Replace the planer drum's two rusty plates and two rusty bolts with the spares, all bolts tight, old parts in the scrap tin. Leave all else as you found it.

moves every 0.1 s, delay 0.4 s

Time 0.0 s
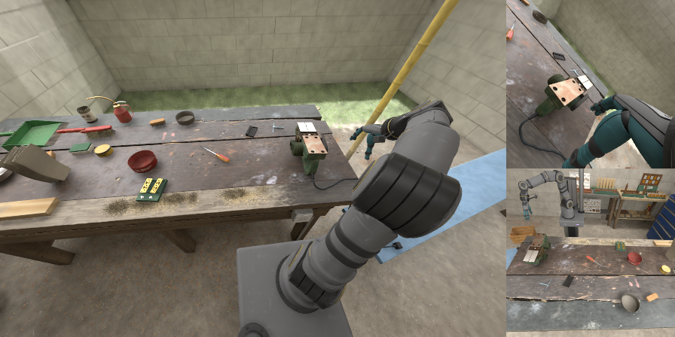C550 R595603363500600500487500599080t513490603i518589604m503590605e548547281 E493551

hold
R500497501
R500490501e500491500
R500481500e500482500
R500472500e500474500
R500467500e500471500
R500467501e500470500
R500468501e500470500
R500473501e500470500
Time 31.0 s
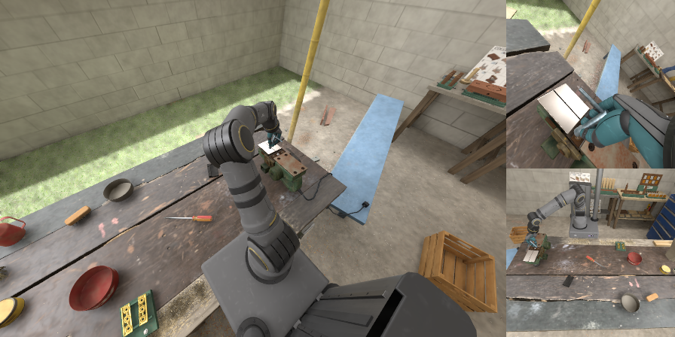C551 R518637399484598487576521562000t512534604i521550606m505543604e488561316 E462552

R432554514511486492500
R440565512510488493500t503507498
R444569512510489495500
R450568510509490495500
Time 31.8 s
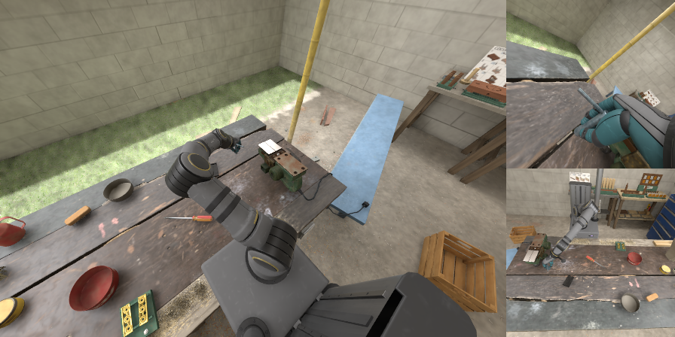C551 R474661409505600508553490584001t513533604i521549606m505543604e463580311 E462552

hold
hold
R501502500
hold
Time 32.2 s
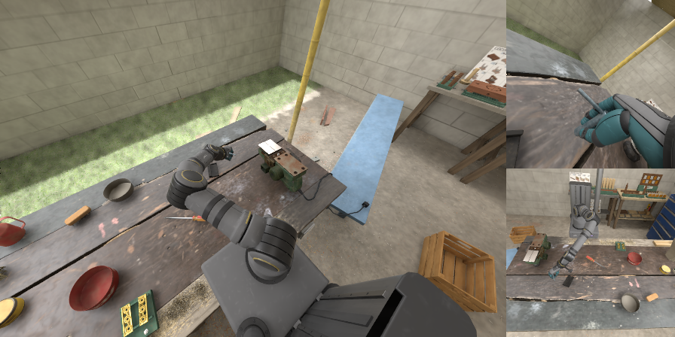C551 R465677411508599515547483587001t513533604i521549606m505543604e456596311 E462552

hold
hold
hold
hold
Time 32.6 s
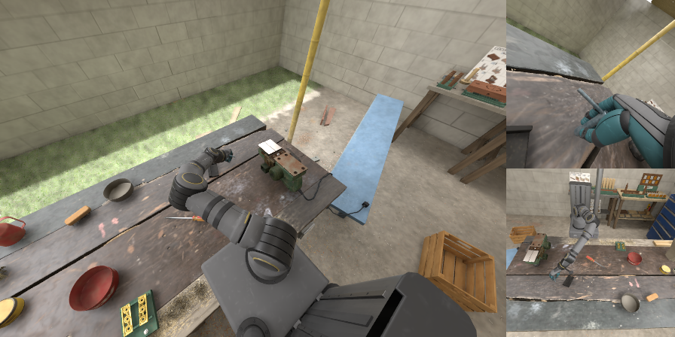C551 R464680411508599515547483587001t513533604i521549606m505543604e456600311 E462552

hold
hold
R500502500499502501500
R500505501499503502500
R501507501
R501507501499502501500
R500505500
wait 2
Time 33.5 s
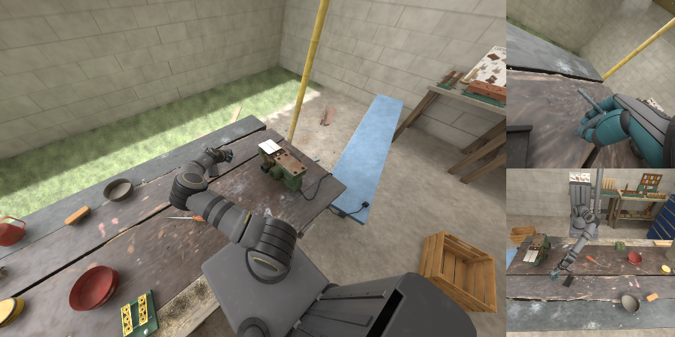C551 R464681411507599514549484586001t513533604i521549606m505543604e456600312 E462552

hold
hold
R501501500t501506498i498493498m500501501
Rt500502499i499498499m500501500
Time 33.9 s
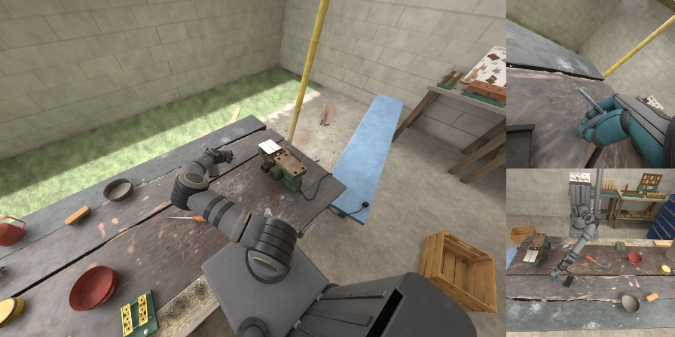C551 R464682411507599514550485585001t513533604i521549606m505543604e456602313 E462552

Rt500499500i500501500
Rt500498500i500501500m500502500
Rt500498500i500501500m500503500
Rt500497500i500502500m500504501
Rt500494500i500505499m500509501
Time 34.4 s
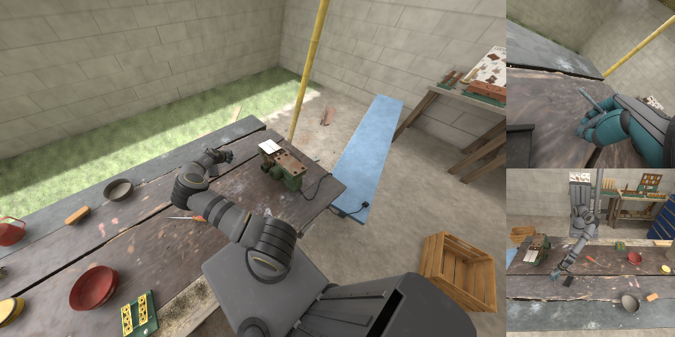C551 R464682411507599514550485585001t513533604i520550606m505543604e456602313 E462552

Rt500493500i499506499m500512501
Ri499504500m500509501
Ri499500500m501504500
Ri500498500
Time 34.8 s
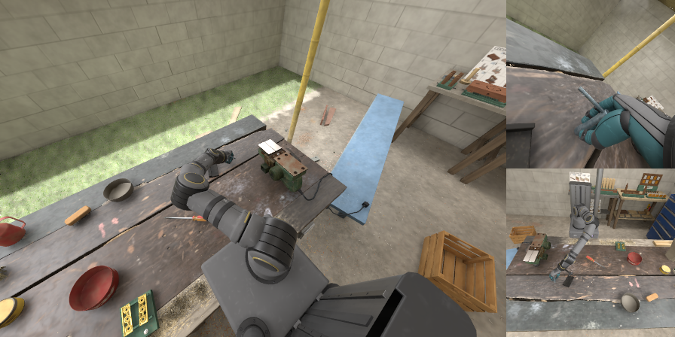C551 R464683411507599514550485585006t513530604i521553606m505546604e456602313 E462552

hold
hold
R500489501498500501500
R500478501495500503500
R501466502492500504500
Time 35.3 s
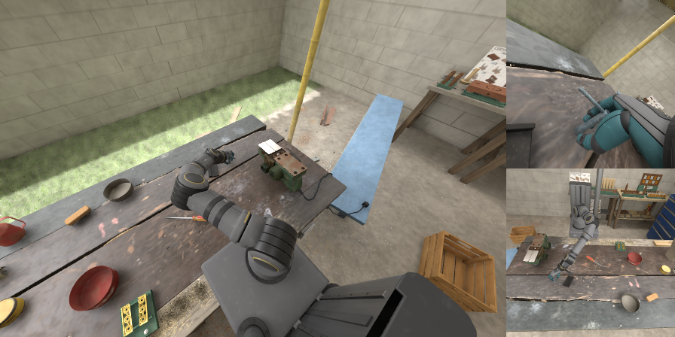C551 R464683411507599514550485585019t513524604i520556605m506555605e456602313 E462552

R502459502490500505500
R501460502491500504500
R501466501492500504500
R501477501
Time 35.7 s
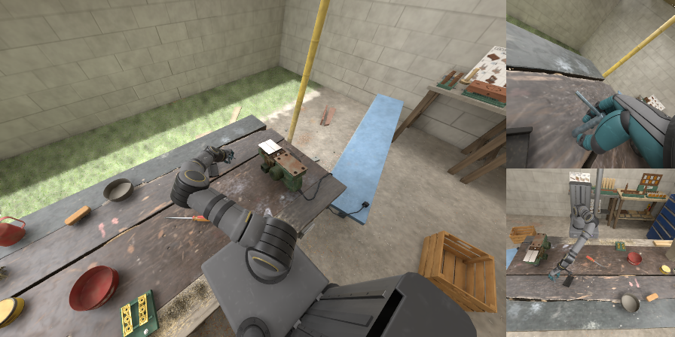C551 R464679411505599511550488586018t513524604i520555605m506555605e457599313 E462552

hold
hold
hold
hold
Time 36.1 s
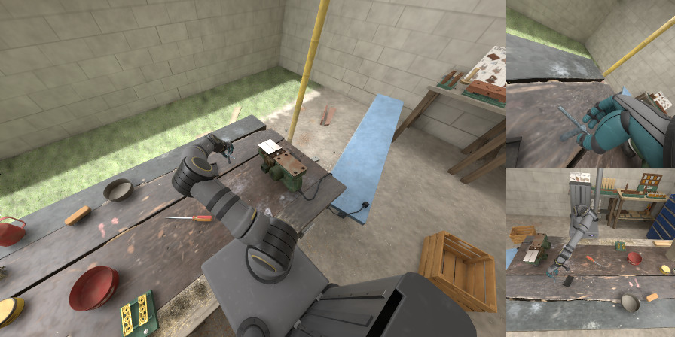C551 R464668411501600502550498586018t513524604i520555605m506555605e461589316 E462552

hold
R500500502500495500500t500498500i500501500m500502500
R500500503500492500500
R501500503500491500500
hold
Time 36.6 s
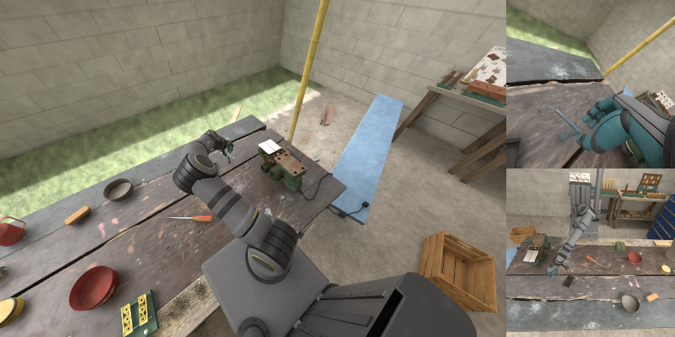C551 R464666411500600500550500586018t513524604i520555605m506555605e463586316 E462552

hold
hold
R500499501
hold
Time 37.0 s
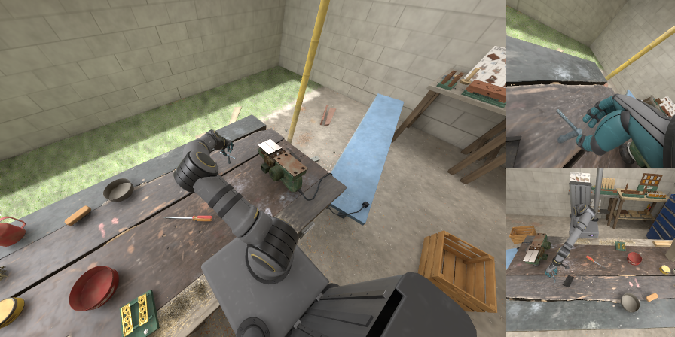C551 R464666412500600501544499590022t512522604i520556605m506557605e464585317 E462552

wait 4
R501511500500502500500
R501522500499504500500
R501532500
R500536500
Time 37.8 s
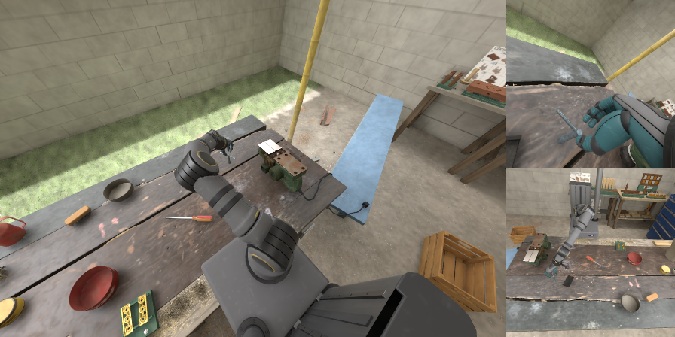C551 R464666412500600500543500590022t512522604i520556605m506557605e465584317 E462552

R500535500
R500532500
R500522500
R501513500
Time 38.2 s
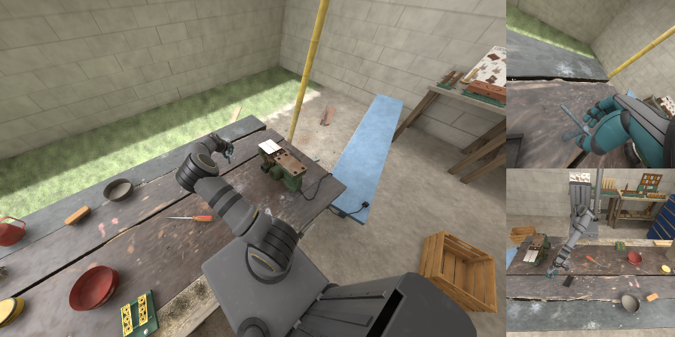C551 R464672412500600500546500589022t512522604i520556605m506557605e464588318 E462552

hold
Rt500502500i500497500m500498500
Rt500504500i500495500m500496500
hold
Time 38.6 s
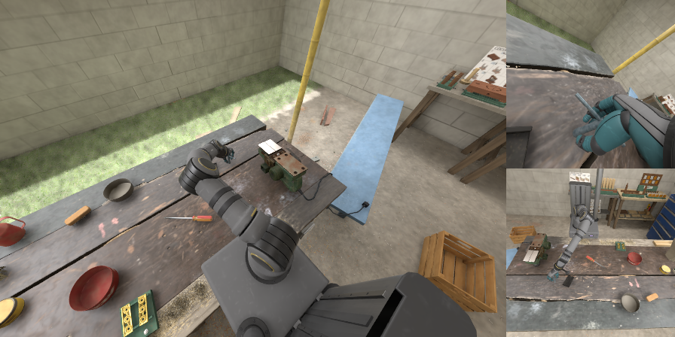C551 R464681412500600499546500589022t512522604i520556605m506557605e463594320 E462552

Rt500503500i500495500m500496500
Rt500503500i500495500m500496500
Ri500495500m500496501
Rt500503501i500495500m500496501
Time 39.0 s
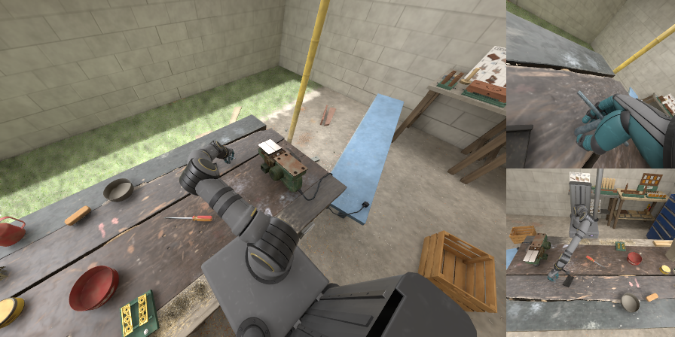C551 R464682412500600500546500589017t513524604i520553605m506555605e463595320 E462552

Rt500503500i500494500m500495500
Rt500504501m500494500
Rt500501500i499500500m500494500
Rt500503499i499497499m500499499
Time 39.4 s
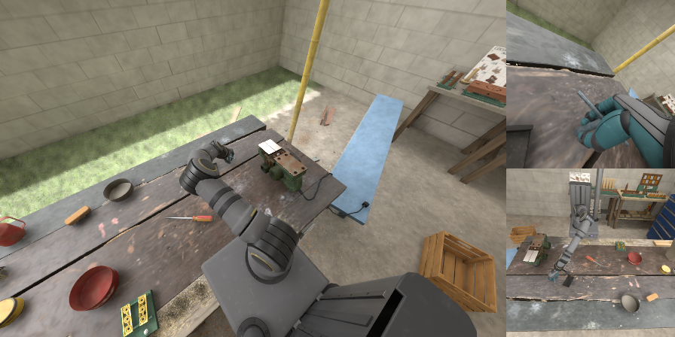C551 R464682412500600500546500589009t513527604i520548606m506550605e463595320 E462552

Rt501508497i499495498m499498497
Rt501510497i499494498m499497497
hold
hold
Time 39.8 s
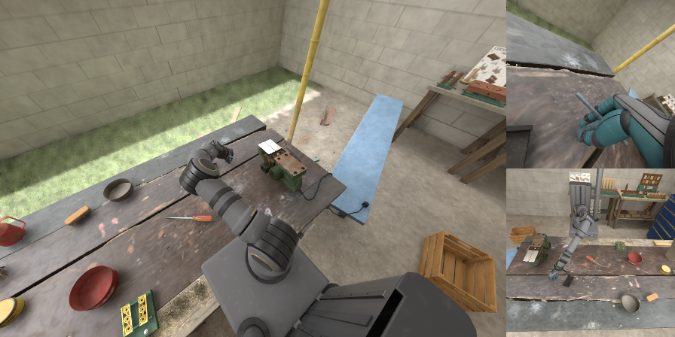C551 R464682412500600500546500589006t513528605i520546606m506546607e463595320 E462552

hold
hold
hold
hold
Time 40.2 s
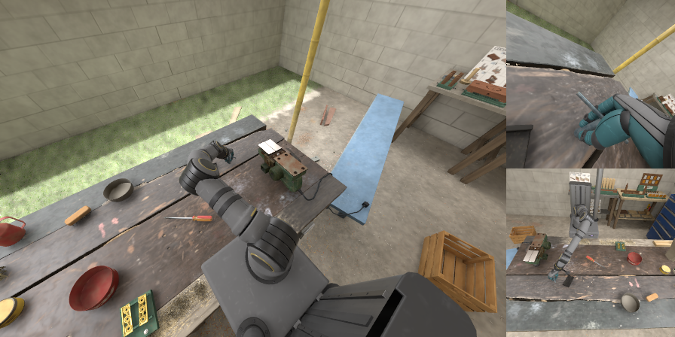C551 R464682412500600500546500589004t513529604i521545606m505547605e463595320 E462552

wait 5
R501487500
R504475499500501500500
R513462497499505500500
R525455494497511500500
R540449490494517500500t501509497i498493498m500496499
R552445487493522501500t501510497e513466494
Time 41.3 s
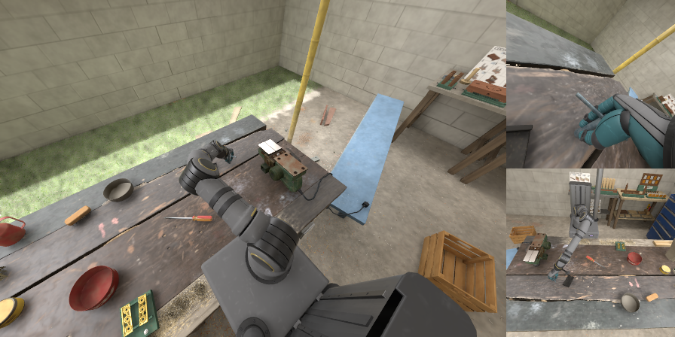C551 R464681412500600500546500589003t512530604i521545606m505546605e463595320 E462552

R561442485491526501500t502511496i498492497m500495498
R565442484491528501500
R567442483491530502500
R570444482491531503500
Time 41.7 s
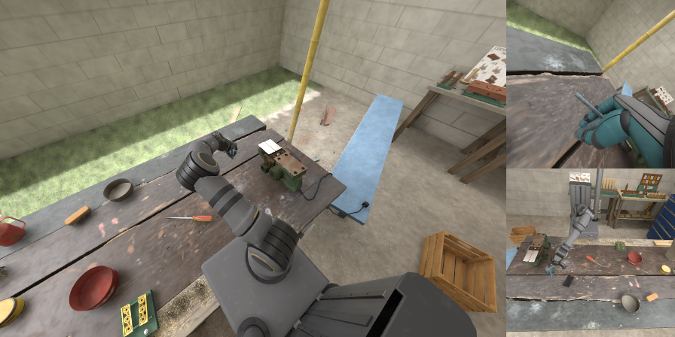C551 R472668410500600497555503583003t512530604i521545606m505546605e464586318 E462552

R575454481490534504500
R580467479490536505500
R582481479490538506500
R580491479491537506500
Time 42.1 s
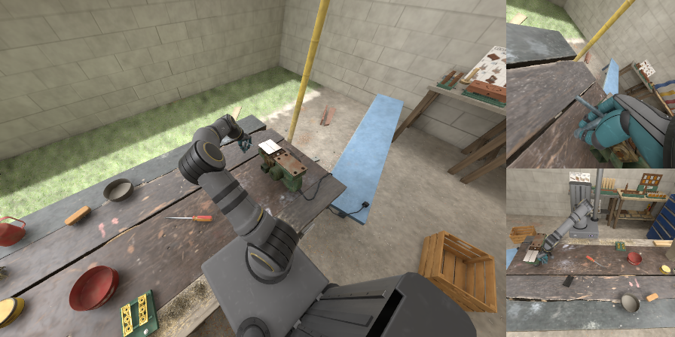C551 R491651405496599489576510564002t512530604i521544606m506546605e470577317 E462552

R565501483493530505500
R547507487495522504500
R528508492497513502500
R514506496
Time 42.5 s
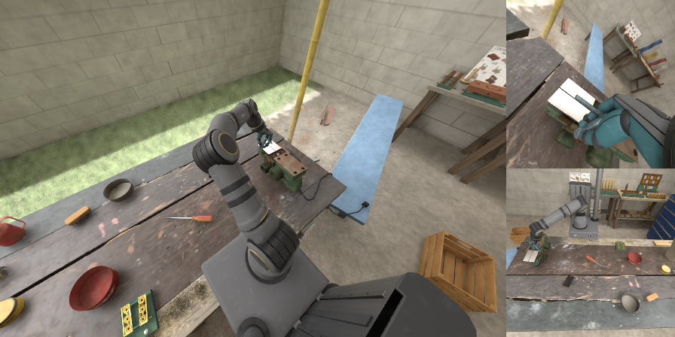C551 R514641399485597482593520530001t512531604i521544606m506546605e478572321 E462552

hold
hold
hold
Rt504510497i497493497
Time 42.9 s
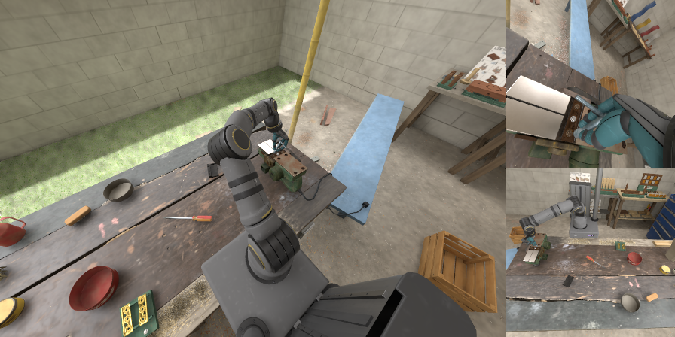C551 R528642395477596482597525507001t512531604i521544606m506546605e485573328 E462552

hold
hold
hold
Rt501510497i498493498
hold
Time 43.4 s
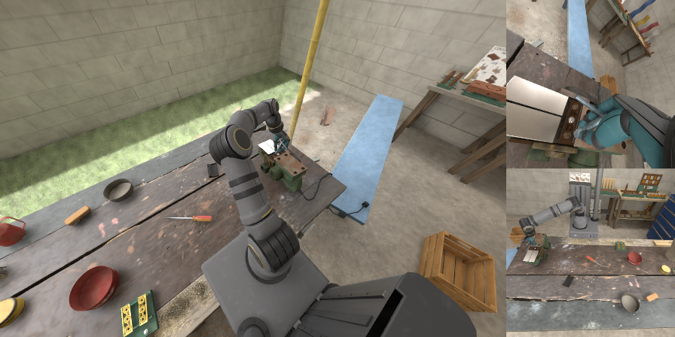C551 R529643395477595482597525505001t512531604i521544606m506546605e486574329 E462552

hold
R499500501499504499500
R498501501497507497500
R498503502496512494500
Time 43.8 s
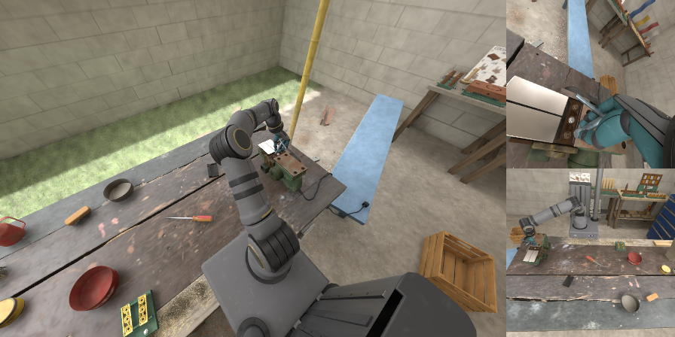C551 R529643395477595482597525505002t512531604i521544606m506546605e486574329 E462552

R497505502495515492500
R497505502495517492500t503511496
R497505502495516492500
R498507501496513494500
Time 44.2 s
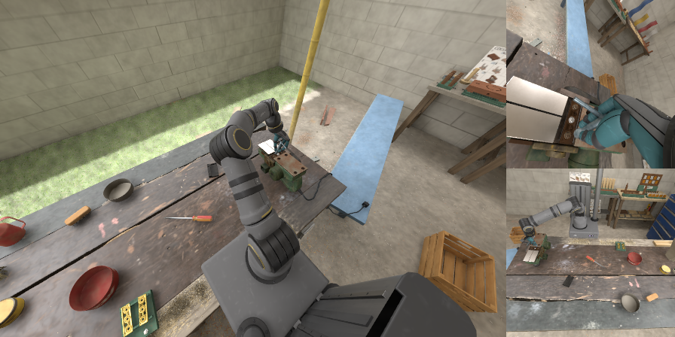C551 R529643395477596482597524503002t511530604i521544606m506546605e486575329 E462552

R498509501497509496500
R499509501
R499508500
R498504500
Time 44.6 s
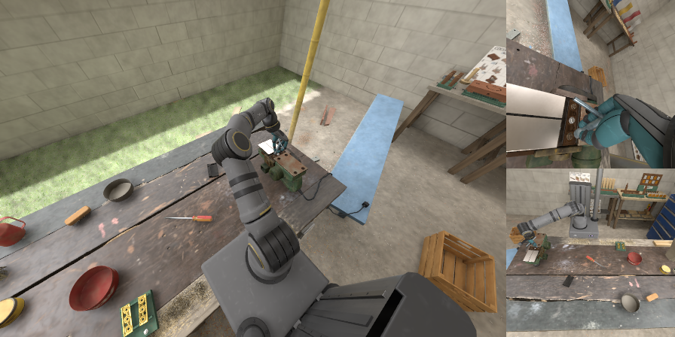C551 R528644396482596480598516486002t511530604i521544606m506546605e486581333 E462552

R497502498
R496501498
R496500497501500499500t504511497i497493497
R495500497504500493500
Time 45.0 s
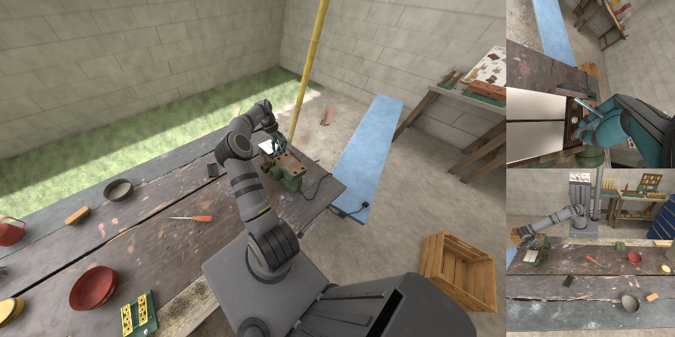C551 R527647396483596479597512478002t512530604i521544606m506546605e486585335 E462552

R494499496509500487500
R493499495512500482500e464503479
R492499495514500479500
R493499496513500480500
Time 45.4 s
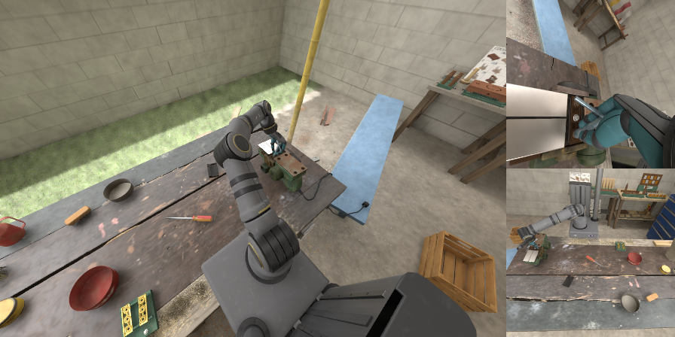C551 R527648396483596479597512478001t512530604i521544606m506546605e485585335 E462552

R494500496511500482500
R497500498
R499500500503500495500
R501500501
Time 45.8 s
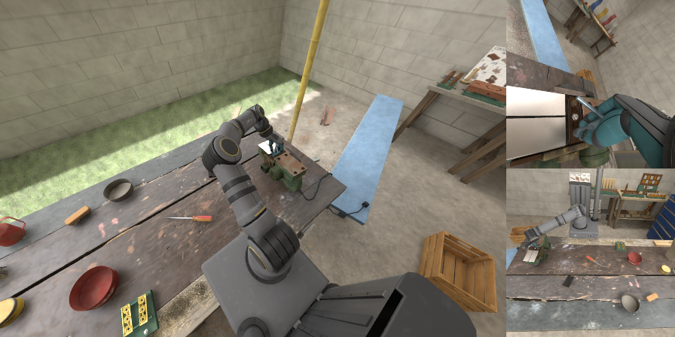C551 R525648395498599489598500478002t512531604i521544606m506546605e477585329 E462552

hold
hold
hold
R500500500t503508498i498494498m500497499
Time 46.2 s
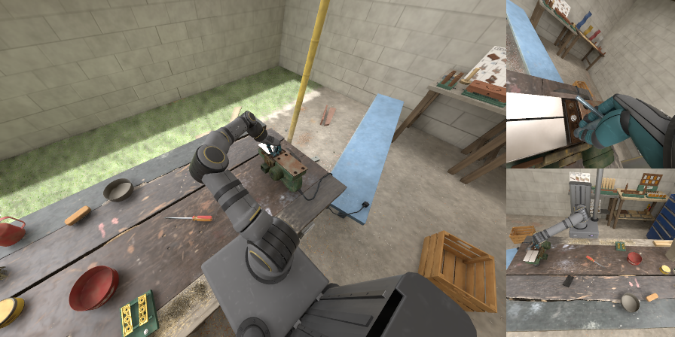C551 R525648394513599499597487478002t512531604i521544606m506546605e470587325 E462552

Rt501503499i499498499m500499499
Rt500499500i500501500m500501500
Rt500499500i500501500m500501500
Rt500498500i500502500m500502500
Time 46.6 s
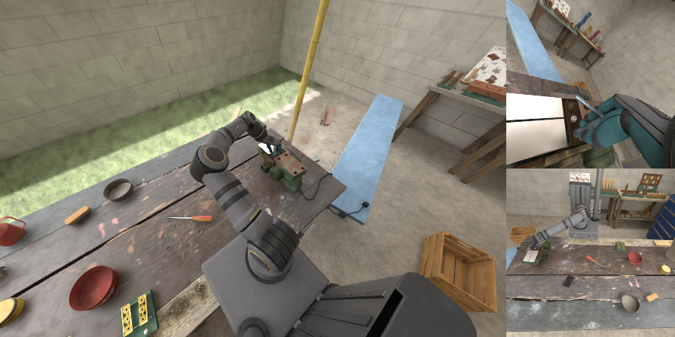C551 R525648394513599499597487478002t512531604i521544606m506546605e470587325 E462552

Rt500498500i500502500m500503500
Rt500494500i500507499m500506500
Rt500490500i500515499m500512500
Rt501492500i499512499m500509500
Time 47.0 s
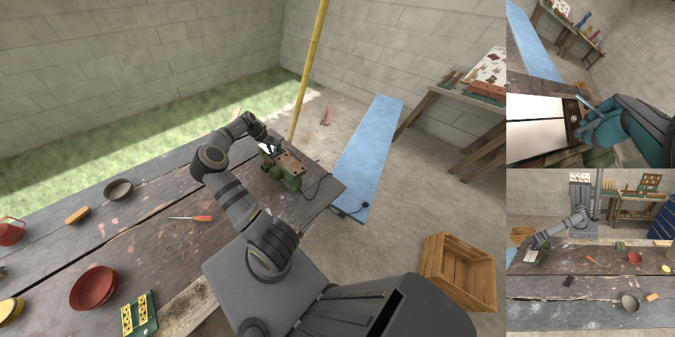C551 R525648394513599499597487478005t512529605i521546606m506547605e470587325 E462552

Rt501496500i499507500
hold
hold
R500498500500500501500t500499500i500501500m500502500
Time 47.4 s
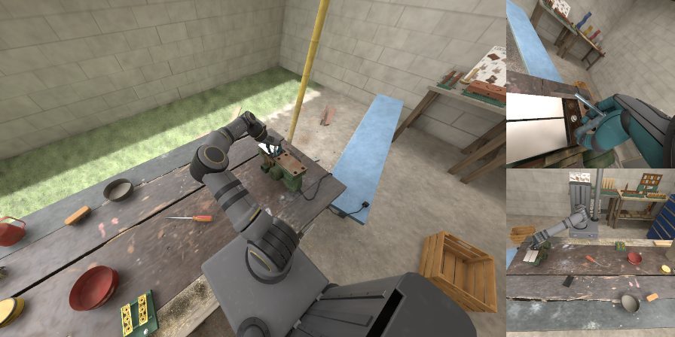C551 R525648394513599499597487478020t512522605i521555605m506555605e470587325 E462552

R501488499500500504500t500493500i500507500m500507500
R501478498501500508500t500487500i500512500m500512500
R502470497501500510500i500511500m500511500
R501470497502500510500
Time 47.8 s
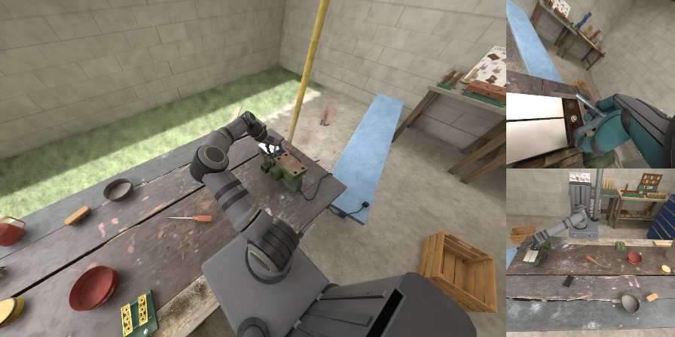C551 R525648394513599499597487478026t513520605i520559605m506559605e470587325 E462552

R501477498501500508500
hold
R501494500500500502500t500499500
hold
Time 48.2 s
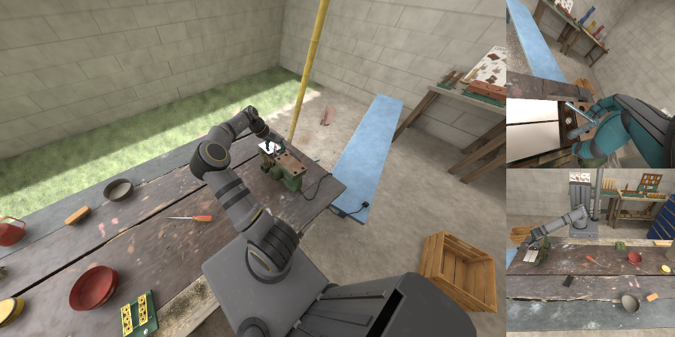C551 R525642394505600499597495478048t513509605i520570606m506570605e472583324 E462552

hold
hold
R500500500
hold
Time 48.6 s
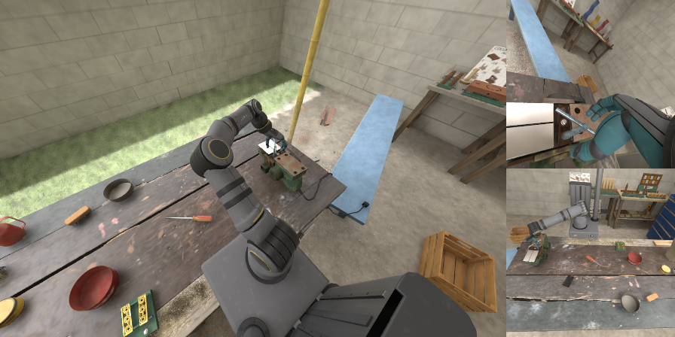C551 R525637393500600500597500478052t513507605i520571605m506571605e474578323 E462552

hold
R501499500500478500500
R502499500500457500500
R502499500500437500500
R502500499500429500500
R502501500500426500500
R502502500500426500500
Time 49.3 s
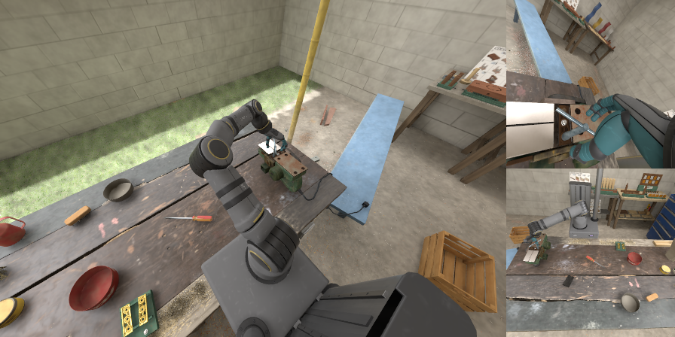C551 R525637393500600500599500486052t513507605i520571605m506572605e474578322 E462552

R501501501501432500500
R500500501501439500500e577463482
R499497502502445500500e571475487
R500495503502449499500
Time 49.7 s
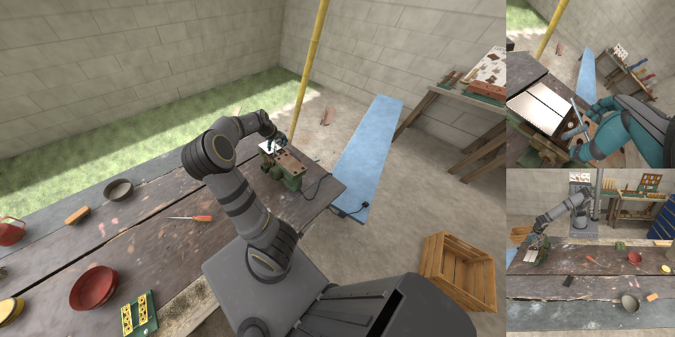C551 R526637394499600499584501554052t513507605i520571605m506572605e478563311 E462552

R501494503502452499500
R502494503502454500500
R501495503502449501500
R500495505502441501500e529509517
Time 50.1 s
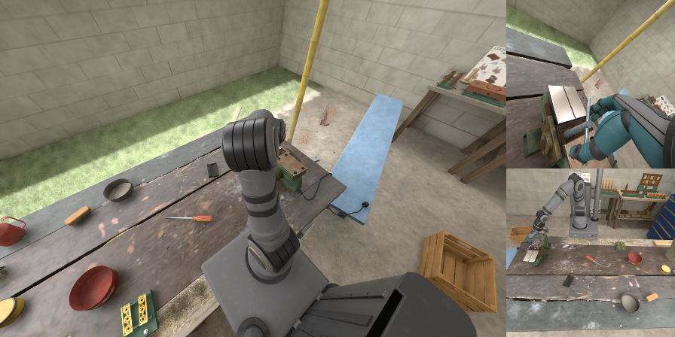C551 R525639393499600498534503594052t513507605i520571605m506572605e499551305 E462552

R498496505502432502500
R498497505502427502500
R498498504501425502500
R498499502501424502500
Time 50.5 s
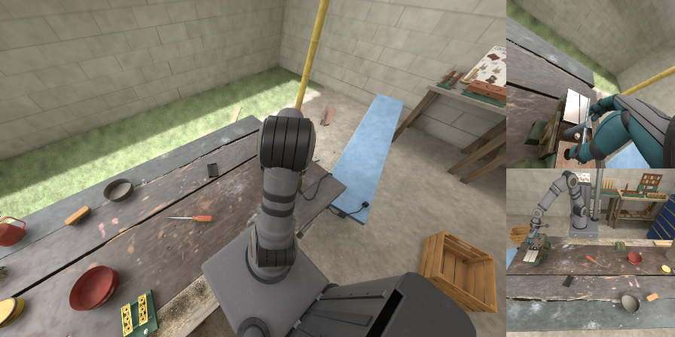C551 R526638394501600498485502599052t513507605i520572605m506572605e514549305 E462552

R499499501500438502500
R501500500499460502500
R501499499499495501500
R501499499500532501500
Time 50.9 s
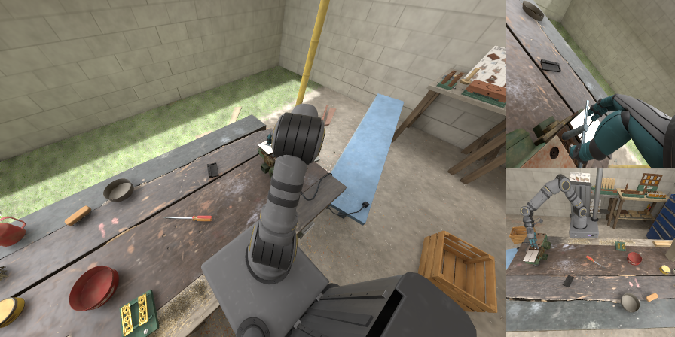C551 R525637395502600500422501563052t513507605i520572605m506572605e521554314 E462552

R501497499500560500500
R501494498500575500500
R502492497500577500500
R502492497501571500500
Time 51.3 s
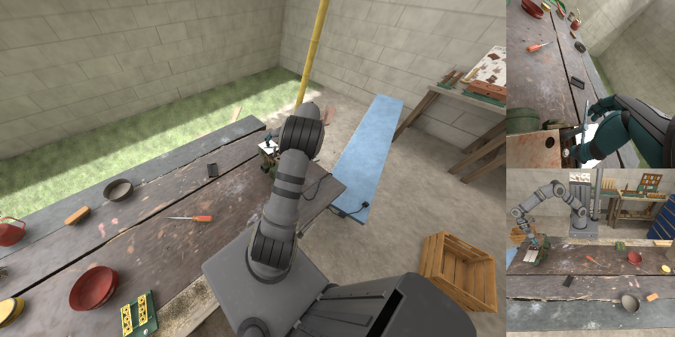C551 R525637395500600500404500529052t513507605i520572605m506572605e526562323 E462552

R502492497501565500500
R501493498501558500500
R499494499502553500500
R498495500502549500500
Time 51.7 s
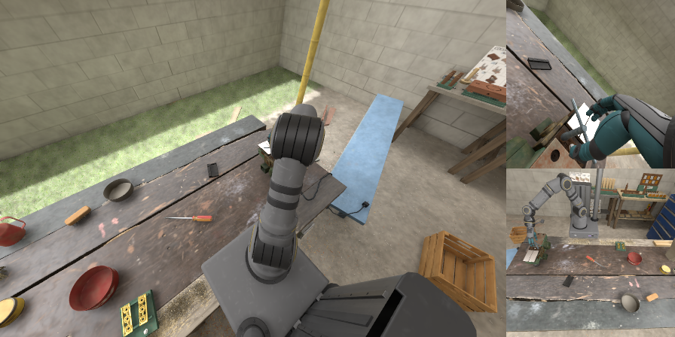C551 R525636395501600499448501585052t513507605i520572605m506572605e520552312 E462552

R498495501502547500500
R498497501501552499500
R499496501501559499500e429521512
R499495502501568497500e420533520
